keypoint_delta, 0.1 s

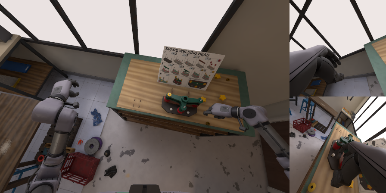R 433 708 142, 1 100 0, -92 0 39, 23, tips 15 20 108, 23 73 110, 5 43 74, -11 40 66, -27 37 60. L -379 542 254, -7 94 34, 18 34 -92, 27, tips 15 -26 125, 22 -68 126, 5 -67 125, -11 -40 66, -27 -38 59. Base. Head 0 69. Camera 854, 0 93 36, 100 0 0

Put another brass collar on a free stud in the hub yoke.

R534539480497500504503500492t500499500i500500500m500500499r500501500l500500500 L500500500500501495498498504t500500500i500500500m500500500r500500500l500500500 B500500500
